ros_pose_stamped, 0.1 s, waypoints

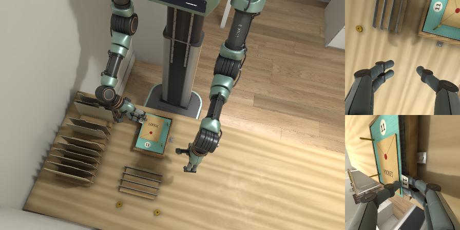R 375 -48 53, -5 68 -73, 7 -73 -68, 5, tips 0 -13 145, 12 10 147, -12 8 146. L 531 225 143, 10 -14 -98, -96 -28 -6, 47, tips 0 39 146, 12 -26 147, -12 -26 147. Base. Camera 854 205 1245, -42 -9 -90, -32 95 5
right_pose: {position: {x: 0.3748, y: -0.0485, z: 0.0529}, orientation: {x: -0.930, y: -0.043, z: 0.012, w: 0.364}}
right_gripper: {position: 0.0052}
right_thumb: {thumb_x: 0.0000, thumb_y: -0.0131, thumb_z: 0.1448}
right_index: {index_x: 0.0115, index_y: 0.0104, index_z: 0.1465}
right_middle: {middle_x: -0.0115, middle_y: 0.0079, middle_z: 0.1455}
left_pose: {position: {x: 0.5309, y: 0.2250, z: 0.1430}, orientation: {x: 0.797, y: -0.598, z: 0.084, w: 0.026}}
left_gripper: {position: 0.0475}
left_thumb: {thumb_x: 0.0000, thumb_y: 0.0387, thumb_z: 0.1461}
left_index: {index_x: 0.0115, index_y: -0.0259, index_z: 0.1470}
left_middle: {middle_x: -0.0115, middle_y: -0.0259, middle_z: 0.1470}
base: {forward: 0.0000, left: 0.0000, turn_left: 0.000}

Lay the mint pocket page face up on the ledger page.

right_pose: {position: {x: 0.3762, y: -0.0717, z: 0.0690}, orientation: {x: -0.947, y: -0.043, z: 0.012, w: 0.317}}
right_gripper: {position: 0.0056}
right_thumb: {thumb_x: 0.0000, thumb_y: -0.0095, thumb_z: 0.1437}
right_index: {index_x: 0.0115, index_y: 0.0125, index_z: 0.1477}
right_middle: {middle_x: -0.0115, middle_y: 0.0129, middle_z: 0.1465}
left_pose: {position: {x: 0.5299, y: 0.2251, z: 0.1427}, orientation: {x: 0.797, y: -0.597, z: 0.086, w: 0.029}}
left_gripper: {position: 0.0217}
left_thumb: {thumb_x: 0.0000, thumb_y: 0.0225, thumb_z: 0.1451}
left_index: {index_x: 0.0115, index_y: -0.0159, index_z: 0.1461}
left_middle: {middle_x: -0.0115, middle_y: -0.0159, middle_z: 0.1461}
base: {forward: -0.0003, left: -0.0004, turn_left: -0.001}
